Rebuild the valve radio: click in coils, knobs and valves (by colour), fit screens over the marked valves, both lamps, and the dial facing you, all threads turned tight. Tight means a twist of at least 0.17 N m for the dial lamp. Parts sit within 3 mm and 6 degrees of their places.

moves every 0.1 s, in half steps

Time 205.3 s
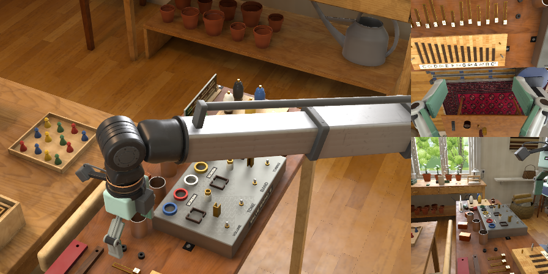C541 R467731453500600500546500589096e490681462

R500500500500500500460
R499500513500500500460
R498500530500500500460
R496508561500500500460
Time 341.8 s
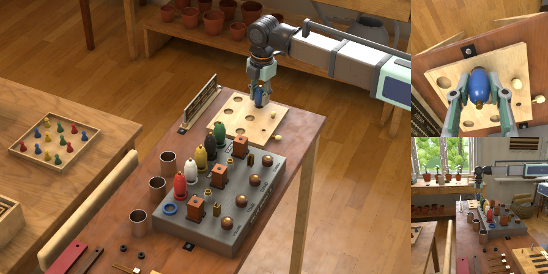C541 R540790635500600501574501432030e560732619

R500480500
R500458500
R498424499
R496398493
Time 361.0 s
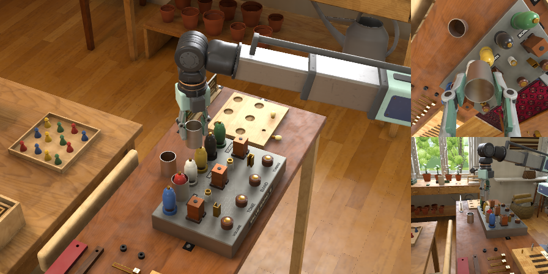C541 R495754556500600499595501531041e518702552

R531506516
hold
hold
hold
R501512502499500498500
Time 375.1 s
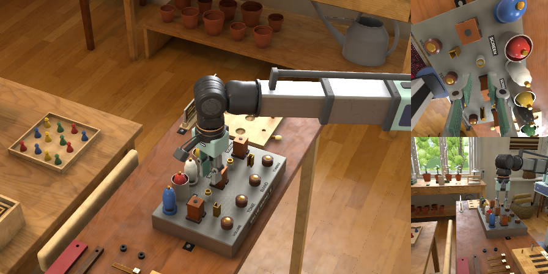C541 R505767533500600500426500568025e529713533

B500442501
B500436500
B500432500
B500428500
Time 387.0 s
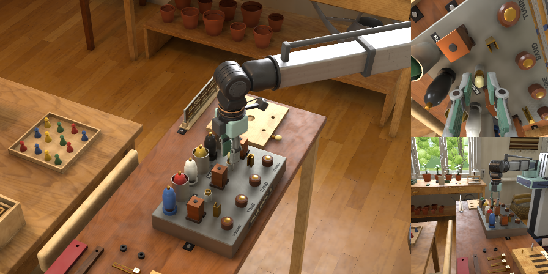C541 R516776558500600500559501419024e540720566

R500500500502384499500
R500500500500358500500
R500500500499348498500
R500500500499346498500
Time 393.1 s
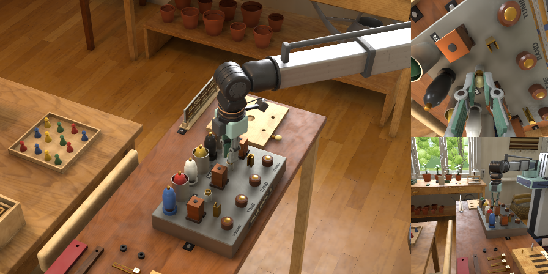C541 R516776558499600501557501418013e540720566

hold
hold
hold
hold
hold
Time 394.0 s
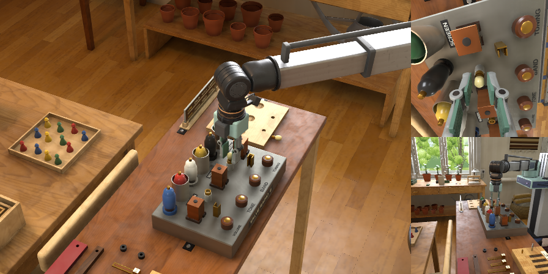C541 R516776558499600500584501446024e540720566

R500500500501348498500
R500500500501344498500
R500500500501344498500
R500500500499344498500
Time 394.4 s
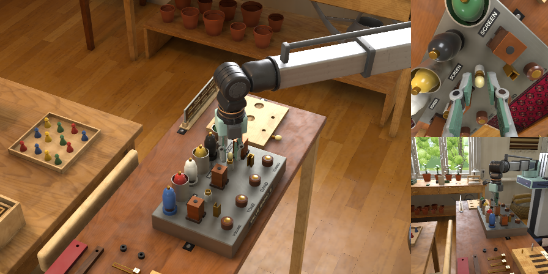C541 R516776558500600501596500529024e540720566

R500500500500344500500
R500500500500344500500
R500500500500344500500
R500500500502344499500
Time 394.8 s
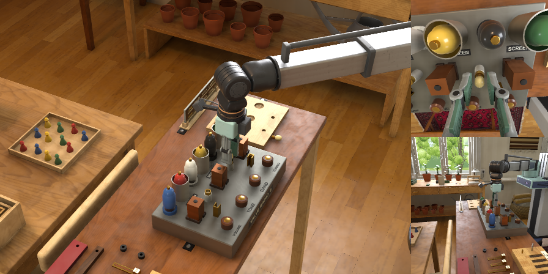C541 R516776558499600500540500592024e540720566

R500500500501344498500
R500500500501344498500
R500500500501346498500
R500500500500346500500
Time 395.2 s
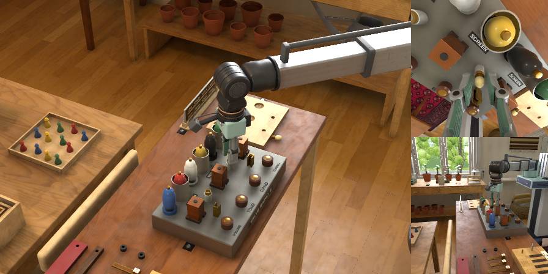C541 R516776558500600501456499590024e540720566

R500500500500344500500
R500500500500344500500
R500500500502344499500
R500500500502344499500
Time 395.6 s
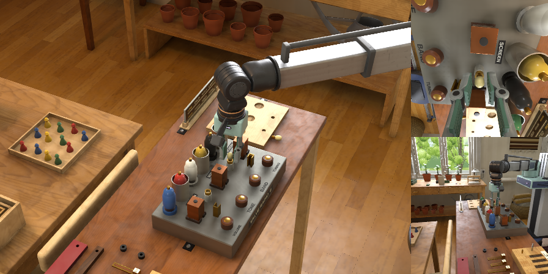C541 R516776558499600501403499525024e540720566

R500500500501344498500
R500500500501344498500
R500500500499358498500
R500500500500382500500
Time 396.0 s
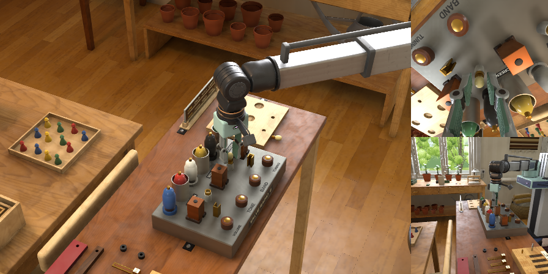C541 R516776558500600501417500445024e540720566

R500498500500418500476
R500500500500454500500
R500500500500480500500
hold
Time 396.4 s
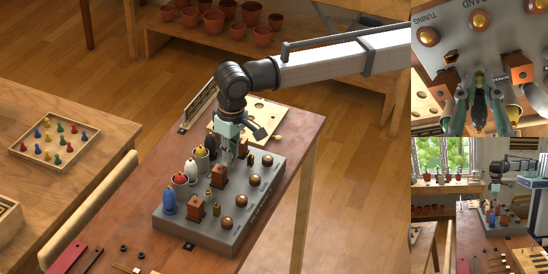C541 R516776558500600501435500424013e540720566

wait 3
R500500500
hold
hold
R500500500500546500500
R500500500500592500500
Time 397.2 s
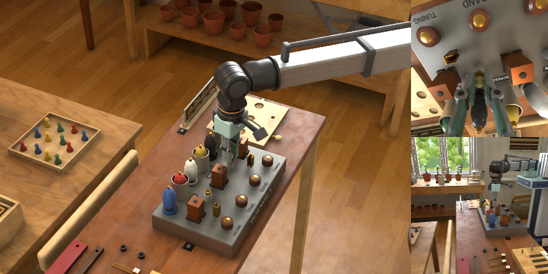C541 R516776558499600500433500426013e540720566

R500500500500630500500
R500500500500644500500
R500500500500648500500
R500500500501648502500
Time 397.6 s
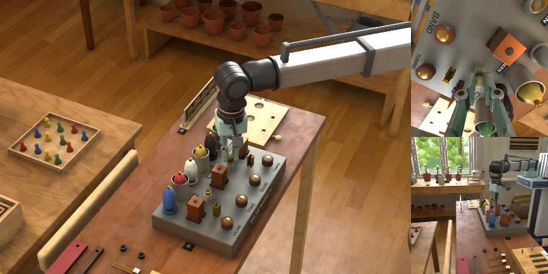C541 R516776558500600501400500492013e540720566

R500500500501648502500
R500500500501648502500
R500500500498650501500
R500500500498650501500
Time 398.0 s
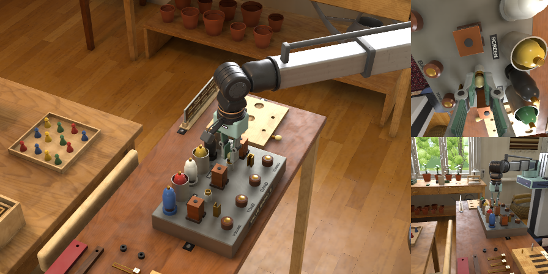C541 R516776558500600501427499568013e540720566

R500500500499650502500
R500500500501648502500
R500500500501648502500
R500500500501648502500
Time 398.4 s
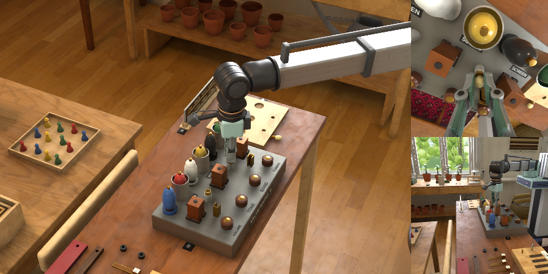C541 R516776558500600501500499600013e540720566

R500500500499648502500
R500500500499650502500
R500500500499650502500
R500500500501650502500
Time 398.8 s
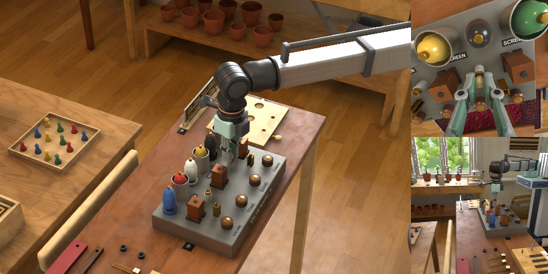C541 R516776558500600500574500567013e540720566

R500500500501648502500
R500500500501648502500
R500500500501648502500
R500500500501650502500
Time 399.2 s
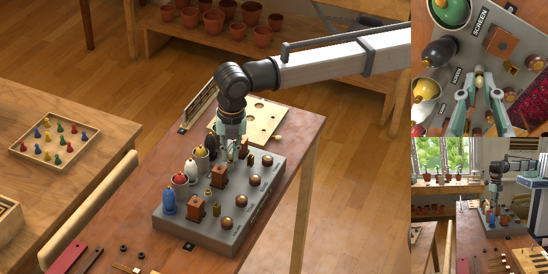C541 R516776558500600501600500491013e540720566

R500500500501650502500
R500500500501642502500
R500500500501602502500
R500500500500558500500
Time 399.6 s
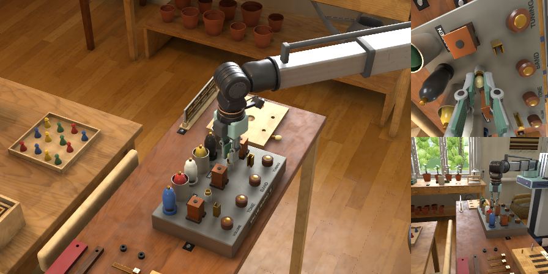C541 R516776558500600501565501424013e540721566

hold
R500500500500506500500
hold
hold
R500500500500500500511
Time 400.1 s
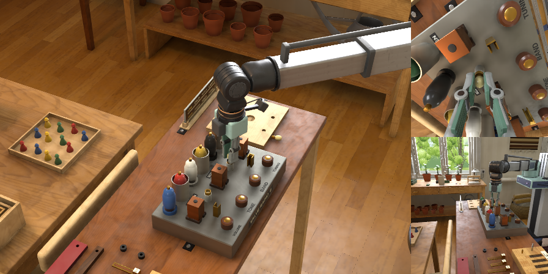C541 R516776558500600500557500418013e540721566

hold
hold
hold
hold
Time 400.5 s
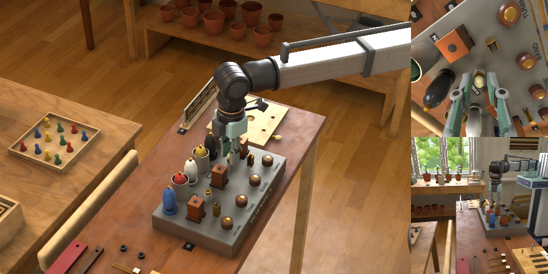C541 R516776558500600500557500418024e540721566

hold
R500500500500474500500
R500500500500428500500
R500500500500384500500
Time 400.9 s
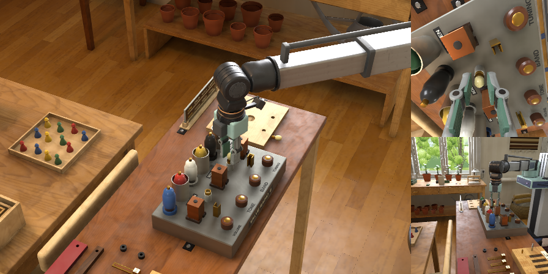C541 R516776558500600500572500431024e540721566

R500500500502356499500
R500500500502348499500
R500500500502344499500
R500500500500344500500
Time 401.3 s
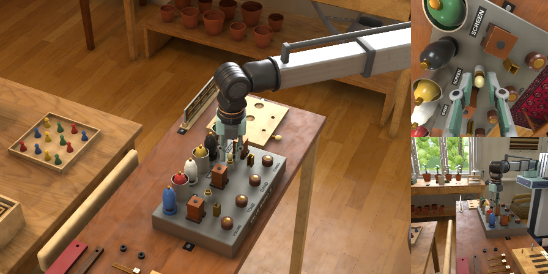C541 R516776558499600501600500508024e540721566

R500500500499344498500
R500500500499344498500
R500500500501344498500
R500500500502344499500
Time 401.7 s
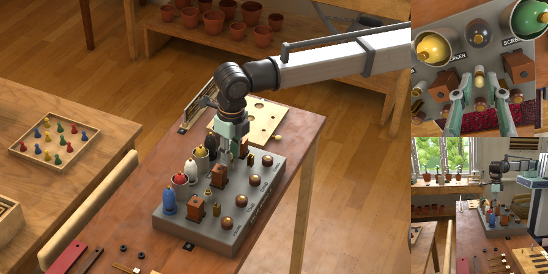C541 R516776558500600501558500581024e540721566

R500500500502346499500
R500500500500346500500
R500500500499344498500
R500500500499344498500
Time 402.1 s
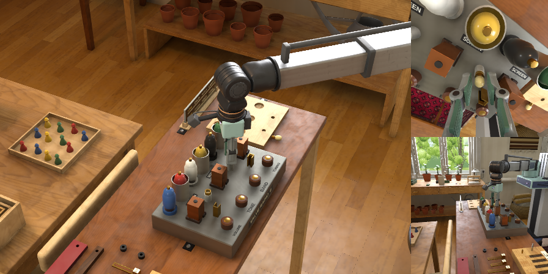C541 R516776558500600500476499597024e540721566

R500500500502344499500
R500500500502344499500
R500500500502344499500
R500500500501344498500
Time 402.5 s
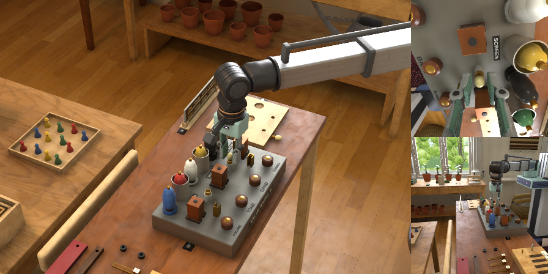C541 R516776558499600501410499545024e540721566

R500500500499344498500
R500500500499344498500
R500500500500344500500
R500500500500358500500
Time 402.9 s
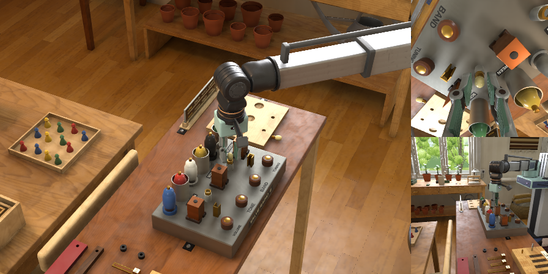C541 R516776558500600500408500461024e540721566

R500500500500382500500
R500500500500418500476
R498500501500454500500
hold
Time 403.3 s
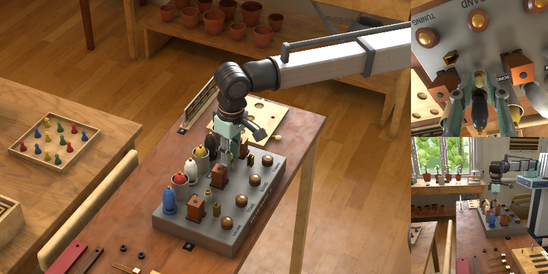C541 R516776558499600500435500424018e540721566

hold
R500500500
hold
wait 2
R500500500500548500500
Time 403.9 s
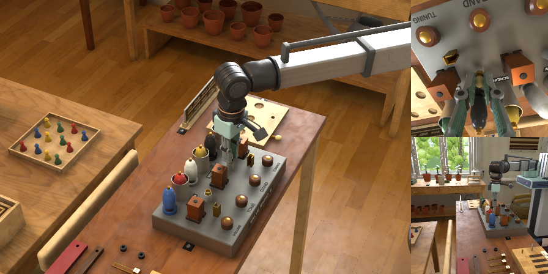C541 R516776558499600500436500424013e540721566

R500500500500596500500
R500500500500638500500
R500500500500652500500
R500500500500656500500
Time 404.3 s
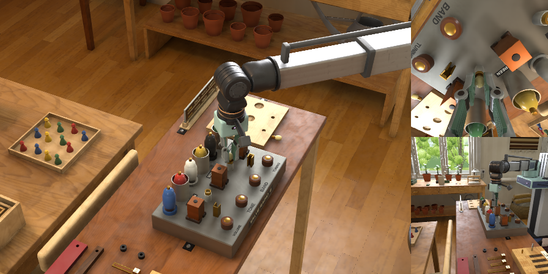C541 R516776558499600500403500474013e540721566

R500500500500658500500
R500500500500658500500
R500500500501658502500
R500500500499658502500
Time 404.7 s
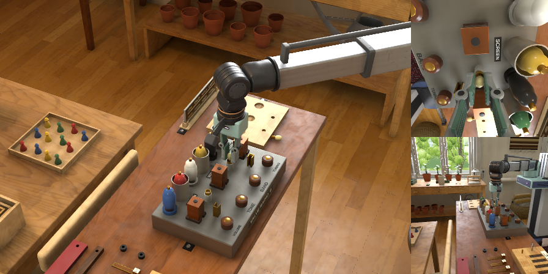C541 R516776558500600501419499558013e540721566

R500500500499658502500
R500500500499658502500
R500500500498658501500
R500500500500658500500
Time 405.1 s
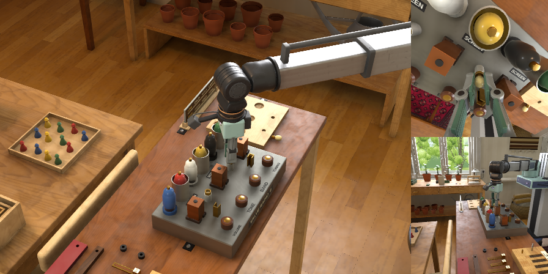C541 R516776558500600501493499600013e540721566

R500500500499658502500
R500500500501656502500
R500500500501656502500
R500500500501658502500
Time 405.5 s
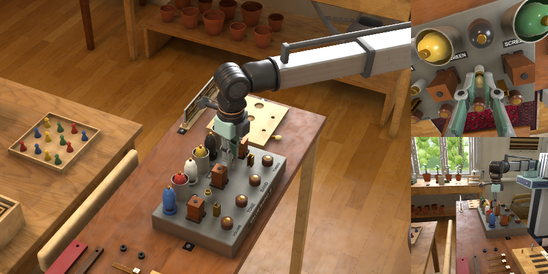C541 R516777558500600501572500570013e540721566

R500500500501656502500
R500500500501644502500
R500500500501628502500
R500500500501608502500
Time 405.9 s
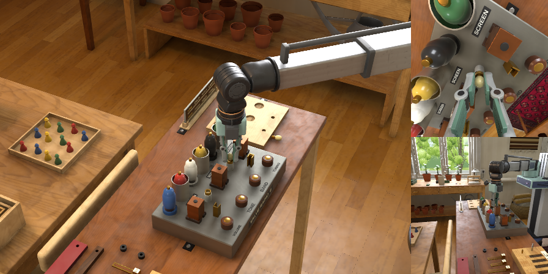C541 R516777558500600501600500496013e539721566

R500500500501592502500
R500500500499574502500
R500500500498558501500
R500500500500536500500
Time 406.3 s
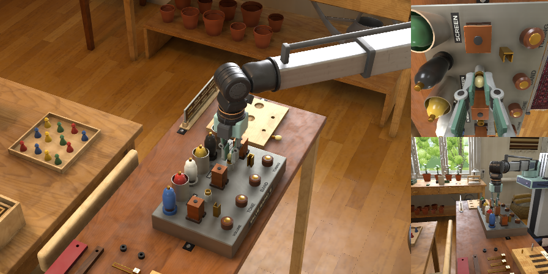C541 R516777558499600501588501453013e540721566

hold
hold
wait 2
R500500500500502500511
hold
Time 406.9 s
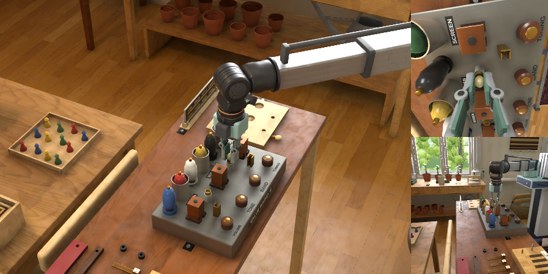C541 R516777558500600501584501446013e540721566

hold
hold
hold
hold
R501488502
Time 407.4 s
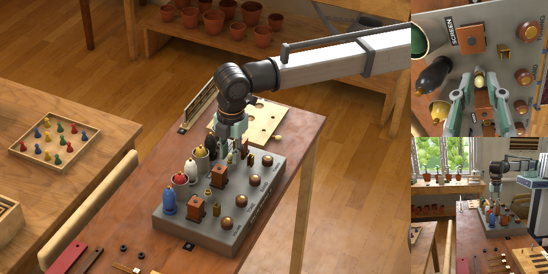C541 R516777558500600501584501446024e540721566

R501470502
R512452513501492504500
R530442533503476510500
R548452553506460515500
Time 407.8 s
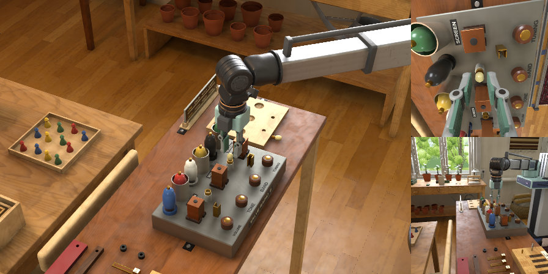C541 R518771559498600501586502449024e542715567

R557472563510444520500
R554492562513436523500
R549508557517432524500
R545512552519432524500
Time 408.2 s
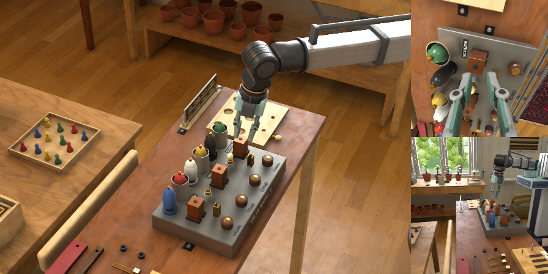C541 R526767569485599505597516480024e558713575

R542514547521432523500
R539514545525434522500
R537514544527434524500
R536514542531434523500
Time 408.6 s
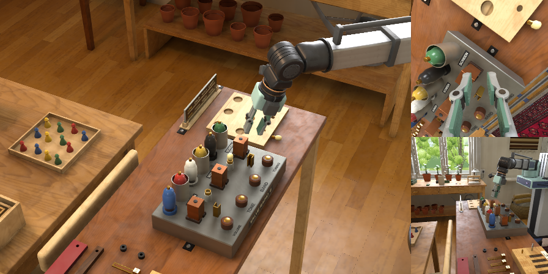C541 R533770577470595509594528519024e573718581

R536514542532436520500
R536514542534436520500
R536516542536438519500
R539518543540440518500
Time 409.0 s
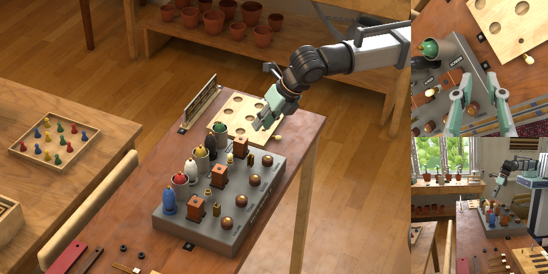C541 R539772584455589512577531556024e587723585

R539518545542440517500
R542524547544442517500
R542530548546444516500
R545540550546448516500
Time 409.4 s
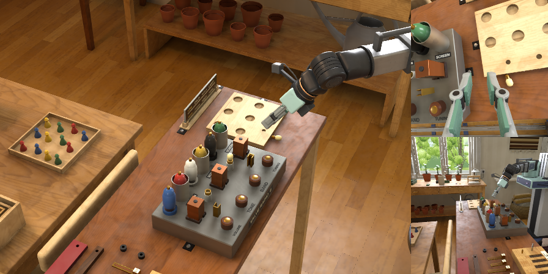C541 R545776591442580516551520584024e601730591

R545554550545452514500
R539562543539462512500
R527562530527474507500
R515550517514486505500
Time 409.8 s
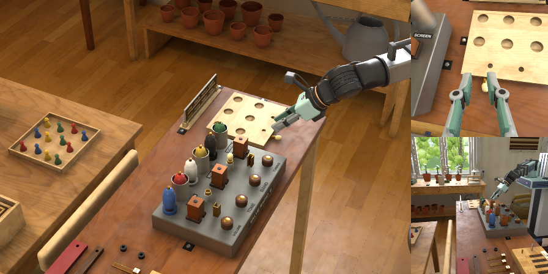C541 R552785598433572518528502596024e613742596

R508530506
hold
R502504499
hold
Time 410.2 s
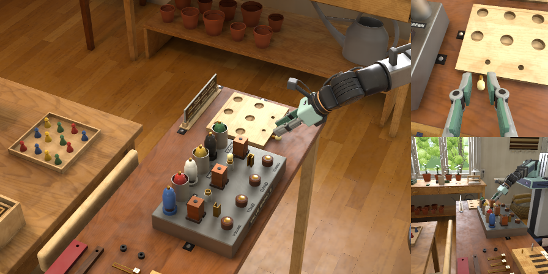C541 R552789599432571518526501597024e615745597

hold
R499510502502502499500
R497520505
R497534503
R497538503
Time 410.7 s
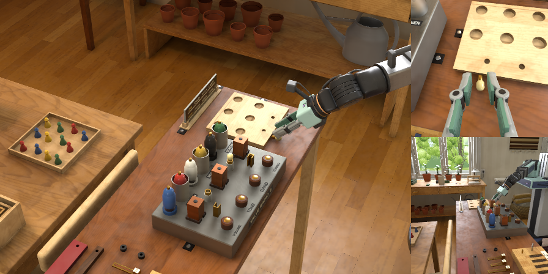C541 R552791600432571519527500596024e614747597

R498534501
R500524500
hold
hold
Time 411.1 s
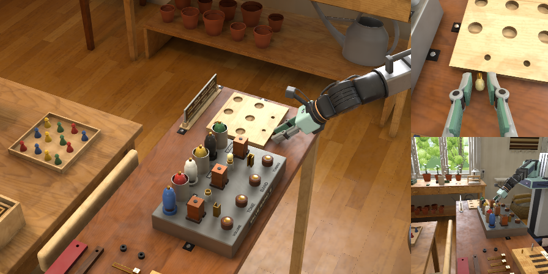C541 R552796600432571519527500596024e614751597

hold
R500500500500500500476
hold
hold
hold
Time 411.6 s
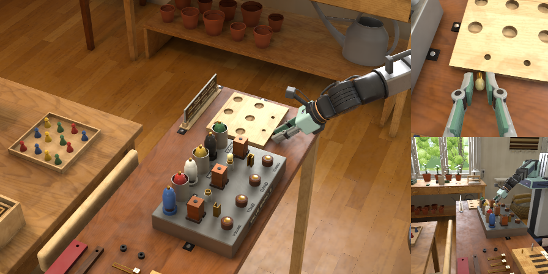C541 R552796600432571519527500596014e614751597

hold
hold
hold
hold
R500480500
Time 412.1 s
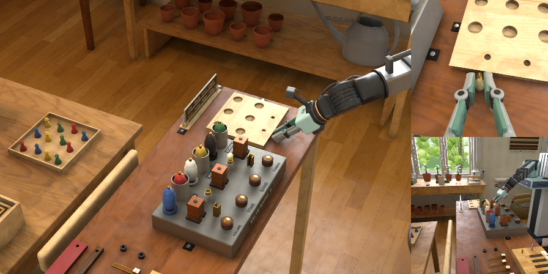C541 R552796600432571519527500596013e614751597

R499456498503498497500
R496424493511494495500
R490400486520488490500
R479388470533478483500
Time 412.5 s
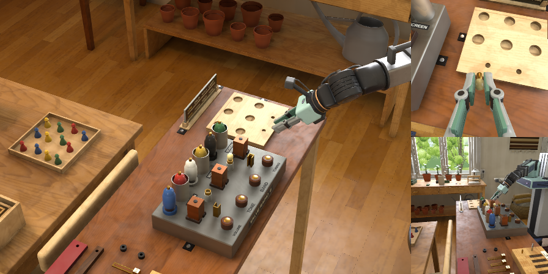C541 R551784598434572521523492597013e613743596

R469388455545468475500
R458406439552460471500
R451428428557458468500
R448454425557456466500
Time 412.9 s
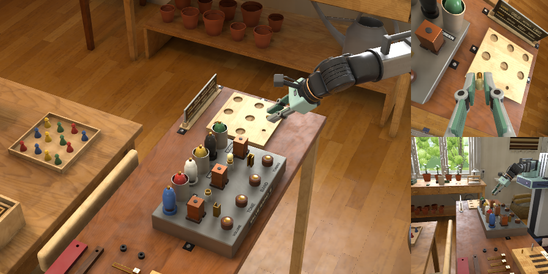C541 R545769589440575529499463593013e603728585

R448474423556456462500
R450486425555454460500
R451494426553454458500
R454496430553454458500
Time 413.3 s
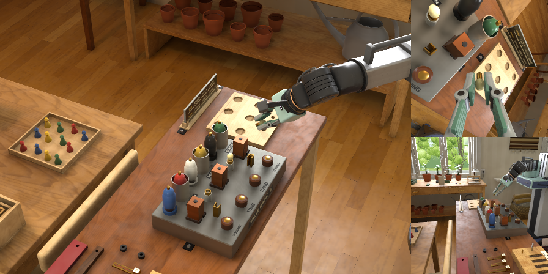C541 R537766577449577538466441573013e590724568

R454498430550454457500
R454498430548454456500
R454498430547454452500
R454498430544454450500
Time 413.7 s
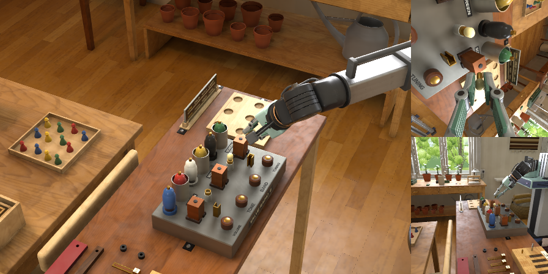C541 R529766565457577547435438543013e577723553

R452496430544454449500
R451496428542454449500
R450496425541454447500
R447496419539454446500
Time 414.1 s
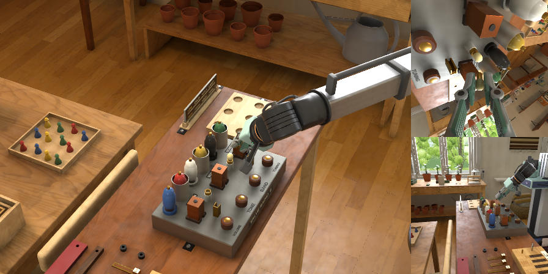C541 R521765554466576556412454510013e563723537

R443496414538454444500
R437498405537456444500
R432504396535458445500
R430516397528464453500
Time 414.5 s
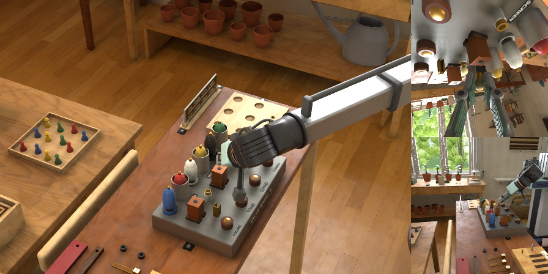C541 R511765538475573564403484480013e548724519

R436528403521472463500
R453540428512482476500
R469542455
R486534479
